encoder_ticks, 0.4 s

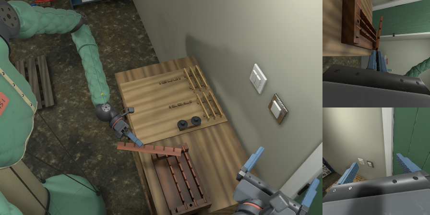R joints 44 32 -3 104 -100 66 -25, 879 -306 691, 65 75 -12, 76 -65 7, 110. L joints 21 53 -75 125 -46 -31 -24, 534 60 139, 73 -64 -25, -6 -42 91, 5. Torso joints 891. Camera 612 -566 1285, 1 58 -81, 100 -2 0
2554,2416,2009,3226,914,2794,1763,110,2292,2648,1196,3476,1523,1701,1771,5,891

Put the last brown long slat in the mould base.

2554,2416,2009,3227,914,2794,1763,110,2489,2651,1038,3461,1715,1753,1554,0,891
